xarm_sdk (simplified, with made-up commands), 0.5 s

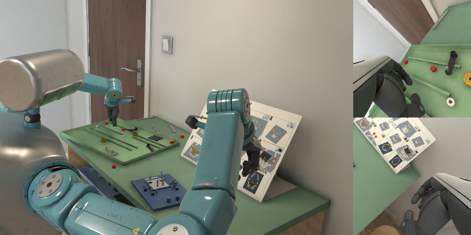R 490 -392 208, 0 0 -100, 99 15 0, 8, tips 18 30 107, 18 63 108, 6 43 74. L 668 492 50, 0 0 -100, -34 -94 0, 11, tips 17 -28 106, 18 -66 107, 6 -43 75. Base. Camera -93 -837 574, 62 72 -30, 77 -64 5
right.set_servo_cartesian([490.2, -391.9, 207.9, 179.8, 0.0, 98.5])
right.set_gripper_position(70)
right.move_thumb(17.7, 30.4, 106.6)
right.move_index(17.7, 63.3, 108.0)
right.move_middle(6.4, 43.2, 73.6)
left.set_servo_cartesian([668.5, 492.2, 49.7, -179.8, 0.1, -20.1])
left.set_gripper_position(100)
left.move_thumb(17.4, -28.4, 106.3)
left.move_index(17.6, -65.9, 107.2)
left.move_middle(6.4, -43.5, 74.6)
base.move(0.0, 0.0, 0.0)

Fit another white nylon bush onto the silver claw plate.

right.set_servo_cartesian([490.2, -391.9, 207.8, 179.8, 0.1, 98.5])
right.move_thumb(17.7, 29.7, 106.7)
right.move_index(17.7, 63.2, 107.9)
right.move_middle(6.4, 43.3, 73.9)
left.set_servo_cartesian([672.2, 484.7, 59.1, -179.9, -0.2, -40.9])
left.set_gripper_position(97)
left.move_thumb(17.3, -27.9, 106.1)
left.move_index(17.6, -66.0, 107.3)
left.move_middle(6.4, -43.1, 74.5)
base.move(0.0, 0.1, 0.0)
